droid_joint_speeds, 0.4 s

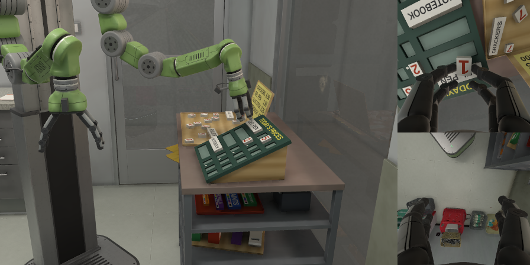R joints 4 -16 78 51 119 148 62, 494 -229 210, 0 0 -100, 61 80 0, 126, tips 18 -74 147, 18 74 147, -18 74 147, -18 -74 147. L joints 25 7 44 58 135 113 56, 559 460 164, 19 24 -95, -51 85 12, 24, tips 18 20 146, 18 -20 147, -18 -19 147, -18 19 147. Torso joints 840. Base. Camera 1389 -689 565, -65 69 -32, 73 69 1

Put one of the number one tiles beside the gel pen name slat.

[0.00, 0.00, 0.00, 0.00, 0.00, 0.00, 0.00, 0.00, 0.000, 0.000, 0.000, 0.000, 0.000, 0.000, 0.000, 0.000, 0.000, 0.000, 0.000, 0.000, -0.33, 0.55, -0.44, -0.24, -0.02, -0.33, 1.14, 0.93, 0.000, 0.000, 0.000, 0.000, 0.000, 0.000, 0.000, 0.000, 0.000, 0.000, 0.000, 0.000, 0.000, 0.000, 0.000, 0.000]
